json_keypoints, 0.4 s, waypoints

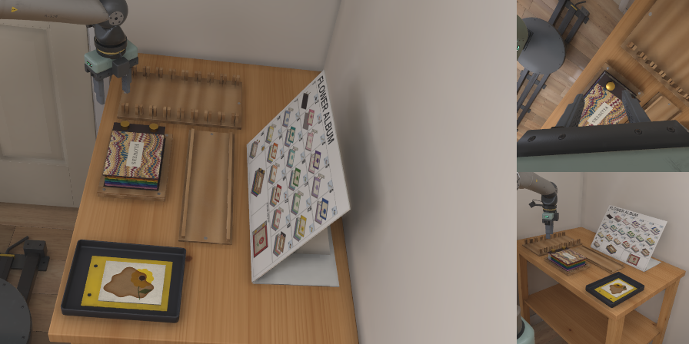R 431 266 154, 0 1 -100, 72 69 0, 60. Camera 633 -842 1093, 10 69 -72, 99 -1 13
{"arm": {"points": [430.7, 265.0, 274.5, 401.9, 238.3, 154.3, 459.7, 293.2, 154.6]}}

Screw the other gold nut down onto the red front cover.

{"arm": {"points": [404.7, 265.2, 311.0, 375.7, 238.1, 190.9, 433.5, 293.1, 191.0]}}
